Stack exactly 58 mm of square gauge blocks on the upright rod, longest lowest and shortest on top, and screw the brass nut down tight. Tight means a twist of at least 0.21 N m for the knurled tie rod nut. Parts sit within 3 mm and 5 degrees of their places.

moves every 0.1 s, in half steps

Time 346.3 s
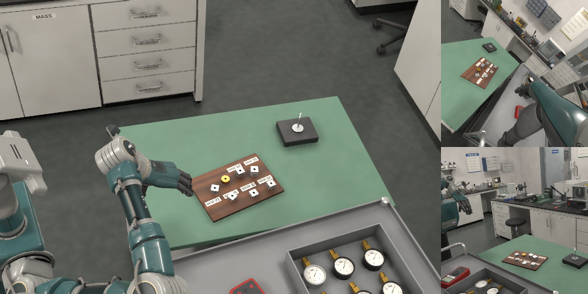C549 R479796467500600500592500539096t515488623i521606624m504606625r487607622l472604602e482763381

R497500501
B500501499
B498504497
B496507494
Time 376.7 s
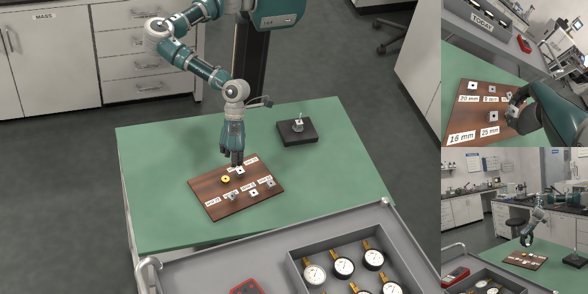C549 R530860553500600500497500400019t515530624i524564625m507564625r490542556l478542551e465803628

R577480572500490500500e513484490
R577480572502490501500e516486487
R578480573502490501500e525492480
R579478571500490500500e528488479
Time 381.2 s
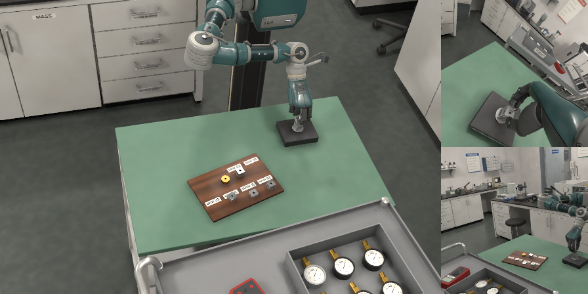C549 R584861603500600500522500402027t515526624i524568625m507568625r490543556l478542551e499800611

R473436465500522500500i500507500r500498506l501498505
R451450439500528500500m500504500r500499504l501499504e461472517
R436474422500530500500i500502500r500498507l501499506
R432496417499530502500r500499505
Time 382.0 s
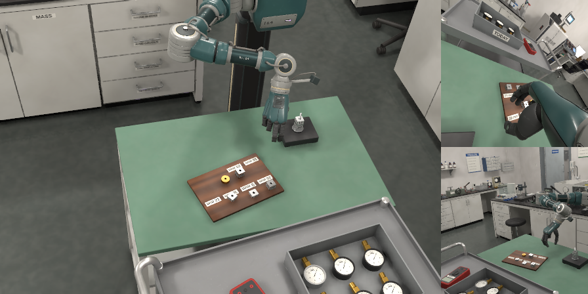C549 R560854573500600501480501402042t515518624i524575625m507575625r490540566l478539559e485798616

R432526417497530501500
R432528418499530502500
R432528418500532500500
R434528417498532499500e506514496
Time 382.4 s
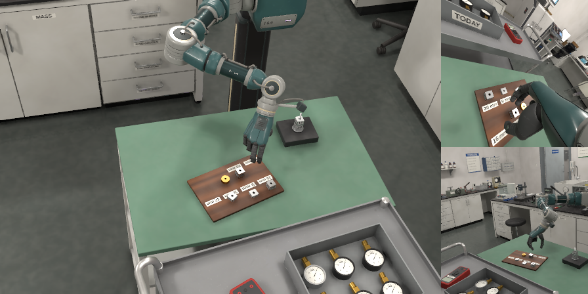C549 R545860555500600501459501409042t515518624i524575625m507575625r490540566l478539559e483802616

R434528417497530501500e514512493
R435528420497530501500e519516490
R444524430497530501500e527518487
R454520443497530501500e535516484
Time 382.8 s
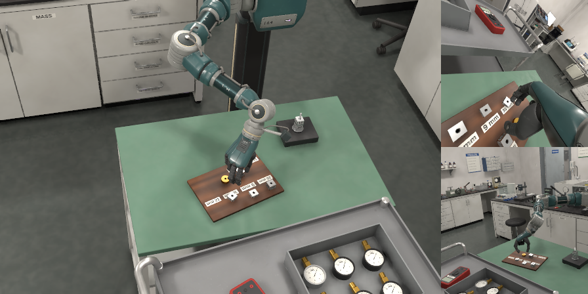C549 R531866538500600500439500420042t515518624i524575625m507575625r490540566l478539559e487804614

R469514459500524500500
R480508475500518500500
R490502487497510501500
R497502497497504501500
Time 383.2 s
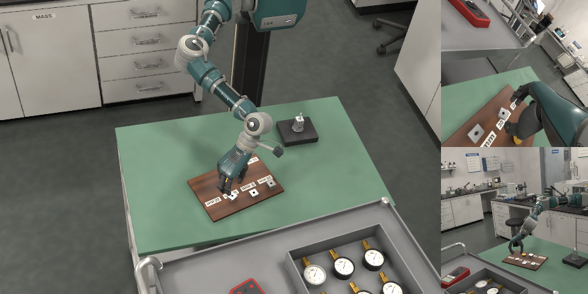C549 R526869531500600500429500430042t515518624i524575625m507575625r490540566l478539559e491806613

R502500501
hold
hold
hold
R502518501500494500500
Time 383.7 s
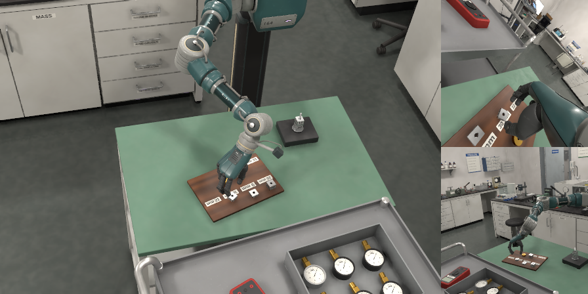C549 R526869530500600500429500430042t515518624i524575625m507575625r490540566l478539559e492807612

R504536501500488500500
R502546501
R501540503
R501530503
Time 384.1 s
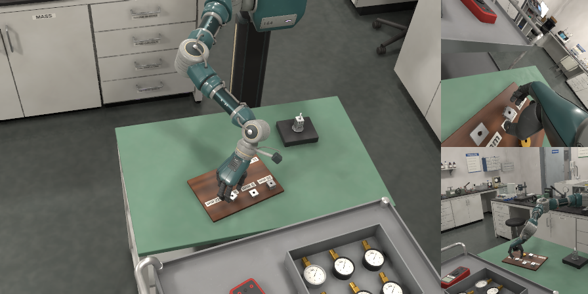C549 R526878530500600500433500426042t515518624i524575625m507575625r490540566l478539559e492811612

R503518503
R501508503
hold
R501498503500498500500
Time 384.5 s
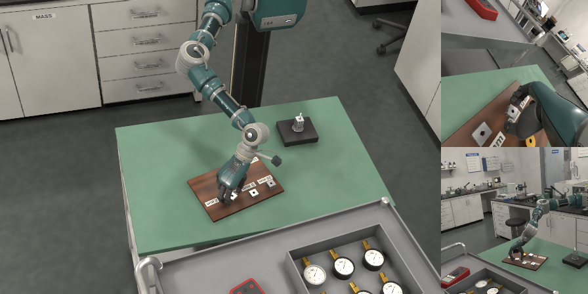C549 R526880530500600500433500426042t515518624i524575625m507575625r490540566l478539559e492812612

hold
hold
Rt500502500i500497500m500497500
Rt500508500i500491500m500492500
Rt500512500i500488500m500488500
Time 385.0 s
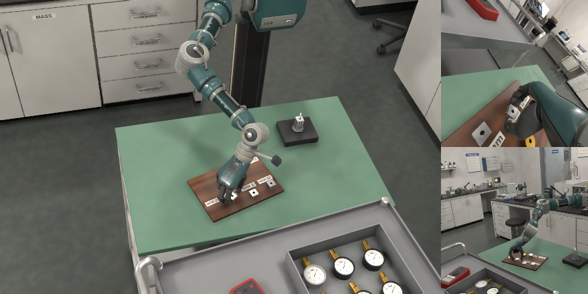C549 R526880530500600500433500426037t515520624i524572625m507572625r490540566l478539559e492812612

R500500504t500511500i500489500m500489500
Rt500505500i500494500m499495500
Rt500499500i499499500m499500500
R501500503t501507498i499496498m499497498r500500499l501500499
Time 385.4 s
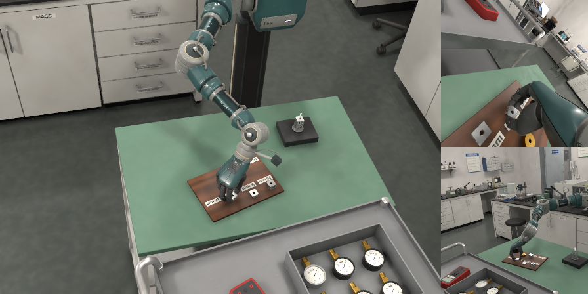C549 R526880530500600500433500426022t515527625i524564626m506564626r490540566l478539559e492812613

Rt502516495i498492497m500493497r500500497l501500497
Rt502521493i499490497m500490496
Rr500500497
Ri499489497m499490496r500500497l501500498
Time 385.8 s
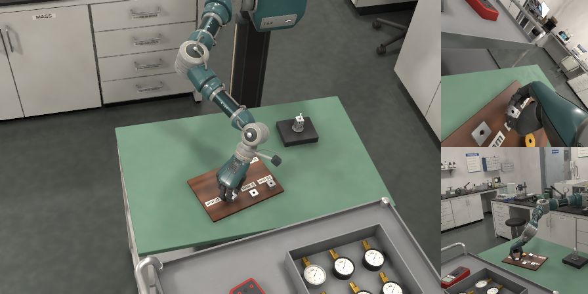C549 R526880530500600500433500426019t515530624i524563625m506563625r490540563l479539557e492812613

Rl501500498
Rr500500497l500500498
Rr500501497l500500498
hold
Rr500501497l500501498
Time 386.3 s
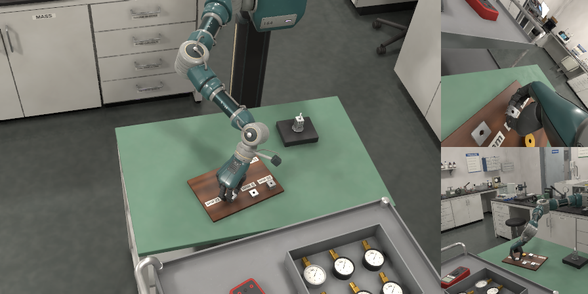C549 R526880530500600500433500426019t515529624i524563625m506563625r490541558l479540553e492812613

hold
R501496503
R501486503r500501499l500501499
R501470503
R504446506500494500500e490472503
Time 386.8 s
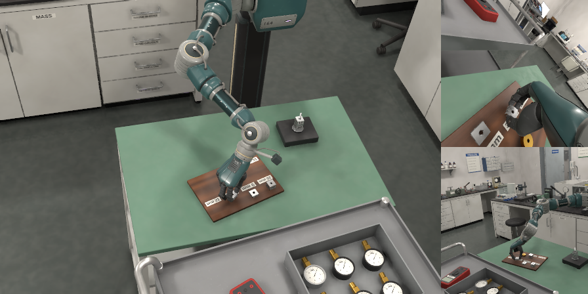C549 R526878530500600500433500425019t515529624i524563625m506563625r490542557l478541552e491811613

R511430515500486500500t501519494r499501499l500501499e479464509
R530428538500478500500e471464512
R548438563500472500500e465470516
R563454579500470500500e473480513
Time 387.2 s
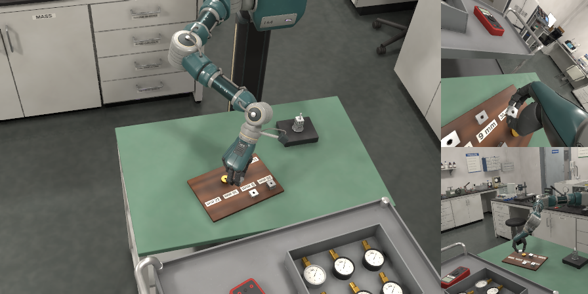C549 R530866535500600500443500418019t514529624i524563625m506563625r490542556l478542551e485803615

R569468586500470500500e478484513
R572476588500470500500e489488506
R571476587500472500500e494488504
R572476589502472501500e502486501
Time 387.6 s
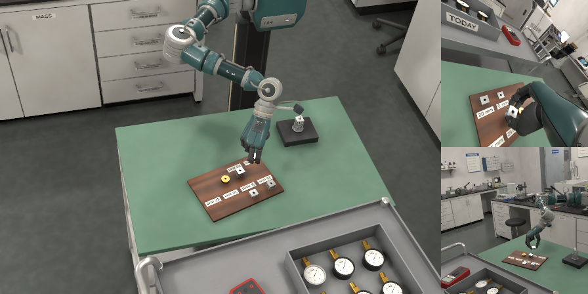C549 R546858555500600499464499407019t514529624i524563625m506563625r489542556l478542551e482800617

R572478589502470501500e507486499
R572476589502470501500
R570478589503470499500
R570480589501470498500
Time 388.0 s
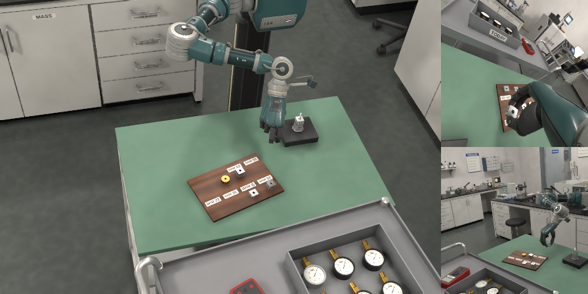C549 R561854574500600500485500401019t514529624i524563625m506563625r489542556l478542551e484797616

R572480588500470500500
R572484588500472500500e538484485
R572492588502472501500e545484484
R563502579502470501500e536492486
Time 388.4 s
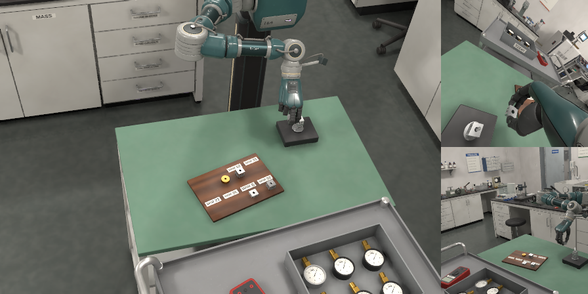C549 R576851592500600499507500400019t514529624i524563625m506563625r489542556l478542551e492794613

R551508566500470500500
R535510547501476498500
R522512531501484498500
R513508516500490500500
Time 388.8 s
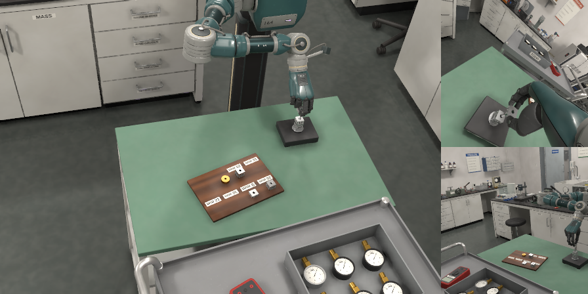C549 R584853602500600500524500403019t514529624i524563625m506563625r489542556l478542551e497795611

hold
R503500503
hold
hold
R501504503
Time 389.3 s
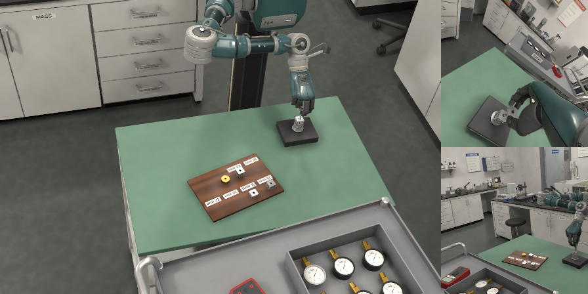C549 R585853603500600500526500403019t514529624i524563625m506563625r489542556l478542551e498796611

R500508504
R500512504
R501512503
R502512501
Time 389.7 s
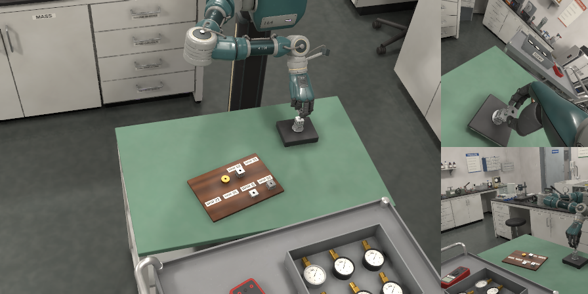C549 R585856603500600500526500403019t514529624i524563625m506563625r489542556l478542551e498797611

R502510501
R501506503
hold
hold
Ri498489496m500490496r500501500
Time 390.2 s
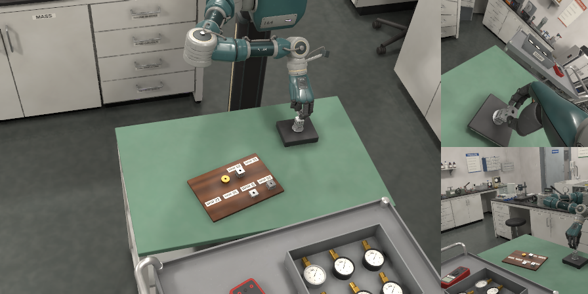C549 R585857603500600500526500403019t514529624i524563625m506563625r489542556l478542551e498798611

hold
R500508504
R501524503
R501532503
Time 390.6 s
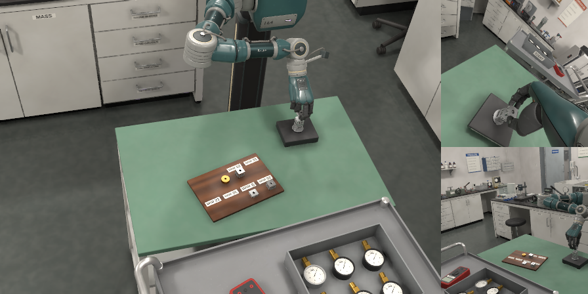C549 R585858603500600500526500403019t514529624i524563625m506563625r490543556l478542551e498799611

R501524503
R501510503
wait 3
Rt502510497i499495498m500495498
Rt499500500i500499500m500499500
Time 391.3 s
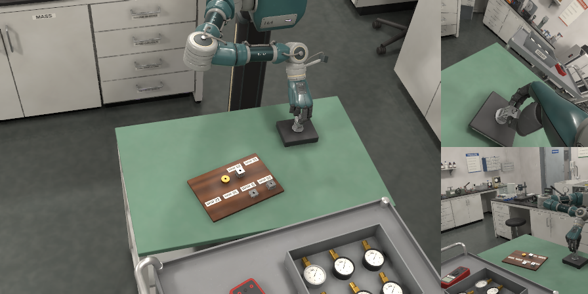C549 R585863603500600500526500403020t514529624i524563625m506564625r490543556l478542551e498801611

Rt500499500i500501500m500501500
R501496503t500498500i500501500m500502500
R501486503t500498500i500502500m500502500
R499472502t500498500i500503500m500502500e492478503
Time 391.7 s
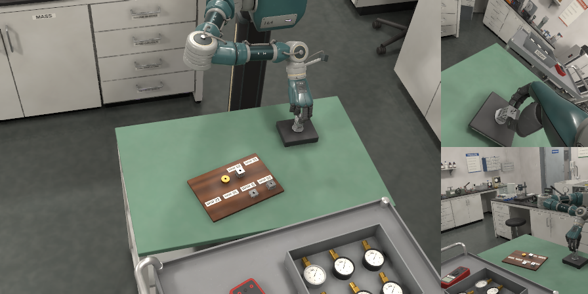C549 R585861603500600500526500403024t514526624i524565625m506566625r490543556l478542551e498801611

R491454494500494500500t501492500i500509500m500508500r500498504l501498502
R478442480500486500500t501491500i500511500m500510500r500499503l500499502
R453454457500480500500r500498507l500499504
R429476437500476500500l500499503
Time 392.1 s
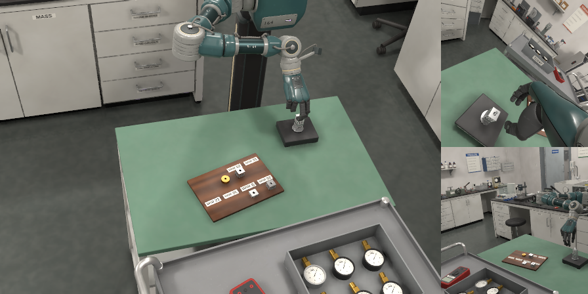C549 R577852596500600500536500407043t514518624i524576625m506576625r490541561l478541554e488796615

R417494428500474500500r500500504l501498504e399512552
R415506427500474500500m500501500r500500502l501498503e409514554
R419516428498474499500r500500502l501499504e423522551
R419524428498472499500l501500502e436522547
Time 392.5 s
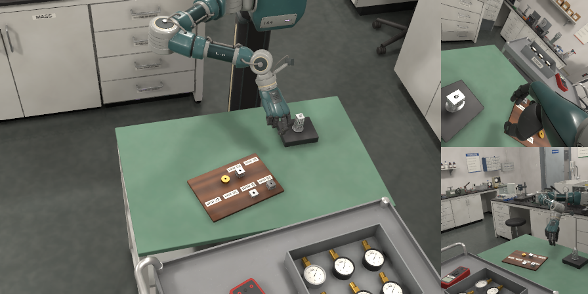C549 R559854581500600500554500416045t514517624i524577625m506577625r490541565l479539558e469799625

R419528428500472500500r500500502
R418532430500474500500l500500501
R420532431498474499500r500499501
R420532431498474499500
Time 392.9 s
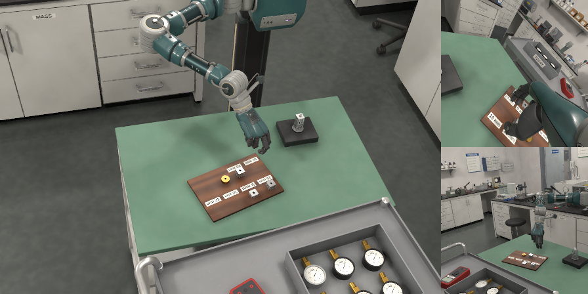C549 R544860567500600501567501426045t514517624i524577625m506577625r490541566l479539559e461803632

R419532428497474501500
R420532431497472501500
R432526440498472499500
R444522452498474499500e518518482
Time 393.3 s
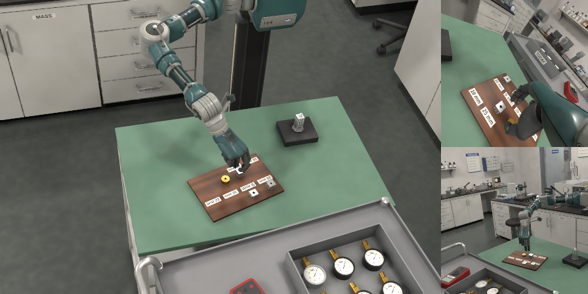C549 R525867551501600501582500443045t514517624i524577625m506577625r490540566l478539560e461808632

R460516466497478501500e518512483
R474510479499484502500
R489504491499490502500
R497500497
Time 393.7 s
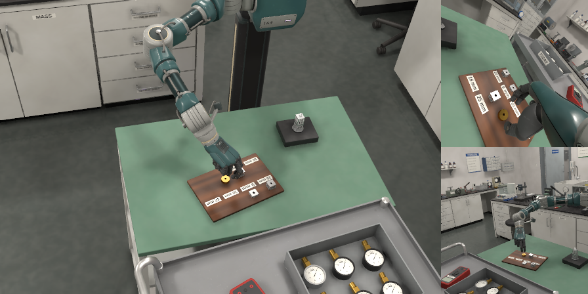C549 R520869546500600500587500451045t514517624i524577625m506577625r490540566l478539560e464810629

R499500502
R501500503500500500500
hold
R501498503
R501500503
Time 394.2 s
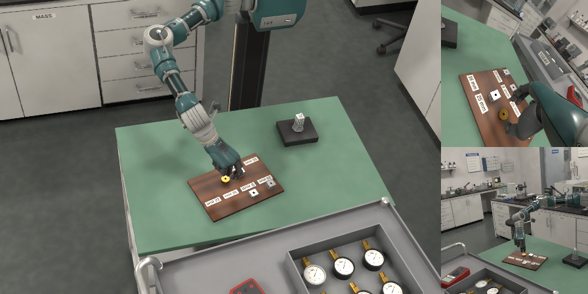C549 R520869546500600500587500451045t514517624i524577625m506577625r490540566l478539560e464810629

R501516507
R501534509
R500542506
R501538503
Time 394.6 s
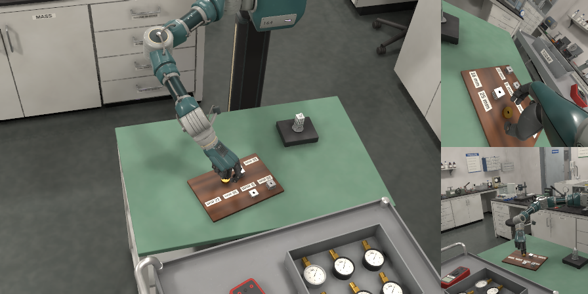C549 R520875547500600500587500451045t514517624i524577625m506577625r490540566l478539560e464813629

R503528503
R503518503
hold
hold
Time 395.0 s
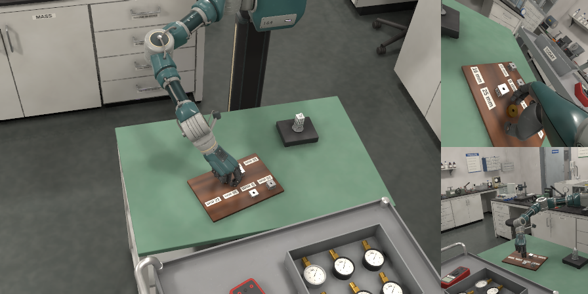C549 R520880547500600500587500451045t514517624i524577625m506577625r490540566l478539560e465815629

R501498503
hold
Rt501502501i500497500m500497500
Rt501508501i500492500m500491500
Rt500512500i500488500m500488500
Rt500512500i500488500m500488500
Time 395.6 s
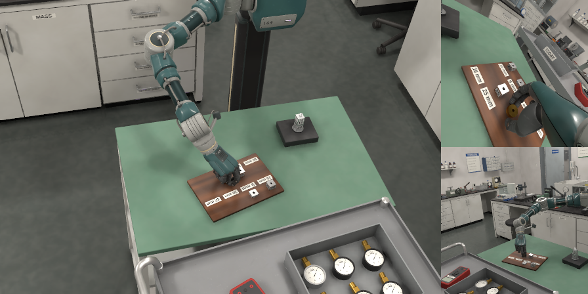C549 R520880547500600500587500451027t515525625i524568625m506568626r490540566l478539560e465815629

Rt500503499i499499499m500498499
Rt501508498i499497499m500496498r500501498l501501499
Rt502516495i499494498m499493497r500500497l501500497
Rt502520494i499490498m499490497
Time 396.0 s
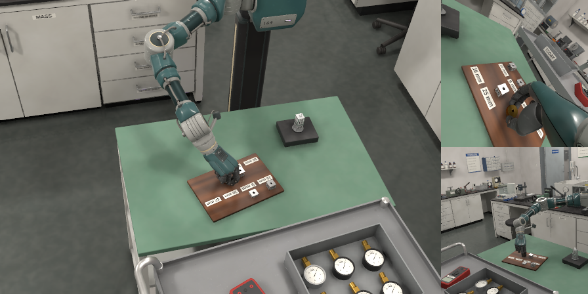C549 R520880547500600500587500451021t515530624i524565625m506565625r490540564l479539558e465815629

Rr500500497l501500497
Rt501519494i498490497m500490496r500500497l501501497
Rt501516496i499491498m500491497
Rt500512497i499493498m500493498r500500497l500500498
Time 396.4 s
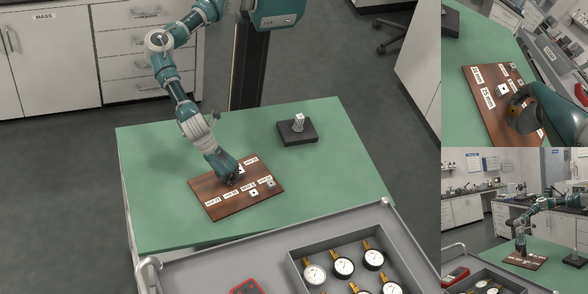C549 R520880547500600500587500451020t515530624i524564625m506565625r490540561l479540555e465815629

Rl500500498
Rt501513496r500501497l500500498
Rr500501497l500501498
hold
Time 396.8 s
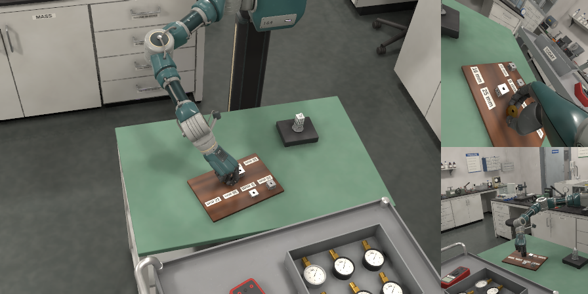C549 R520880547500600500587500451020t515529624i524564625m506565625r490541558l479540552e465815629

hold
R501486503r500501499l500501499
R501472503500498500500
R505450504500488500500e505484493
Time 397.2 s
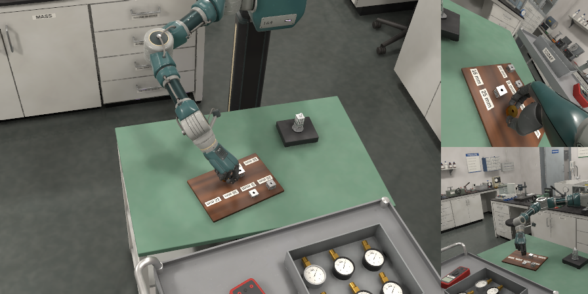C549 R520876547500600500588500453020t515529624i524564625m506565625r490542557l478541551e464814629

R513436512500474500500r500501499l500501500e507480494
R532430528498462499500t502514496i499493498m500493497e508480490
R551434544500452500500r499501499e513480490
R567450559500448500500
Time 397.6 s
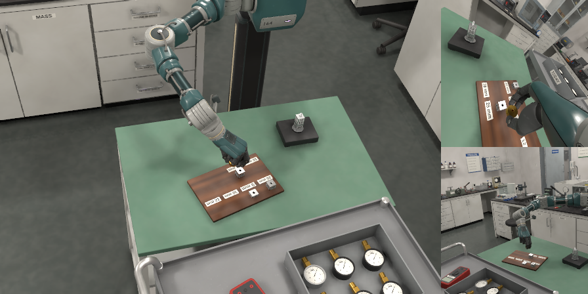C549 R528863553500600500598500480020t515529624i524564625m506565625r490543556l478542551e466810627

R575464565500448500500t501517495i498492498m500492497
R577476570500448500500t502519494i498491497m500491496
R577476570500448500500t502520494i498490497
R579476571502448501500e534494475
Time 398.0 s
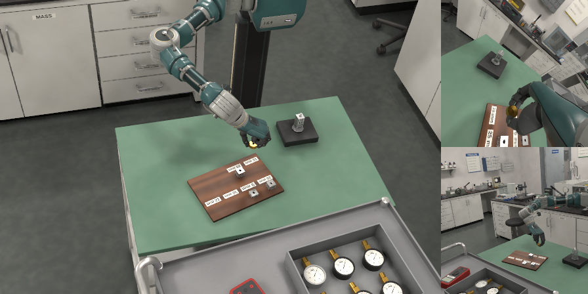C549 R544857568500600499598500519020t515529624i523564625m506564625r489543556l478542551e470809624

R579476571502448501500e539490473
R579476571500448500500e544492472
R578476568500450500500e549496470
R577478570500450500500e552496472
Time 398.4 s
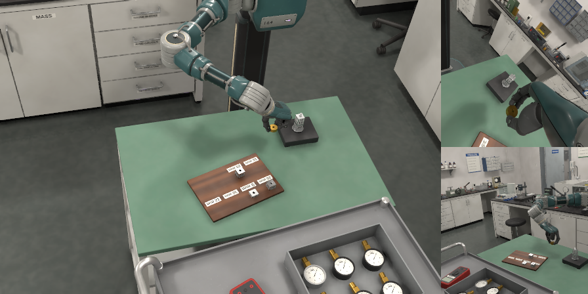C549 R560853582500600499584501554020t515530624i523564625m506565625r489543556l478542551e479807618

R577480570503448499500e562496469
R577486570502448501500e568498469
R578494568500448500500e575502470
R570502563500450500500e573504475
